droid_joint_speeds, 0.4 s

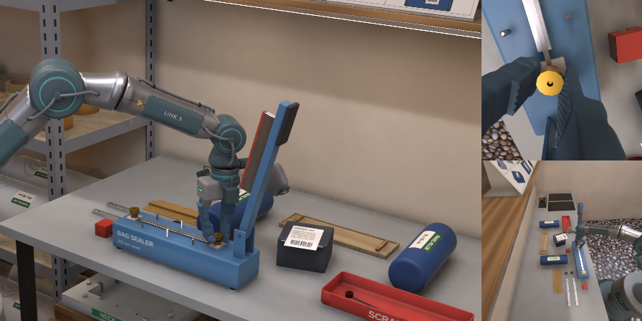R joints 57 38 75 0 66 78, 385 -540 94, 0 0 -100, 71 -70 0, 22. Torso joints 19. Base. Camera -1101 -1032 854, 90 28 -34, 31 -95 4

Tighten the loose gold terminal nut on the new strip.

[0.00, 0.01, -0.02, 0.00, 0.02, 0.06, 0.64, 0.000, 0.000, 0.000, 0.000]
